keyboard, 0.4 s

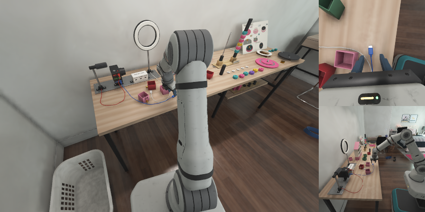R 89 551 669, 28 94 22, 60 1 -80, 46. Camera 608, 0 72 70, 100 0 0

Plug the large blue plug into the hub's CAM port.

> d7 f34 w11 e1 x20
